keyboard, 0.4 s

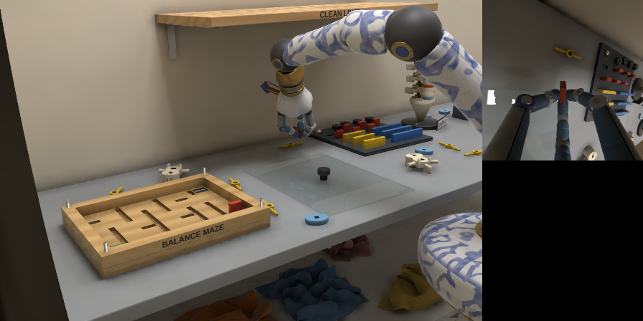R 141 357 1309, 18 84 51, 93 -31 20, 6, tips 0 -11 146, 10 7 146, -8 5 146. Base. Camera 433, -1 32 95, 100 3 0

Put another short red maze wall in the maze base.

> a62 r9 s97 k7 e5 j17 x6
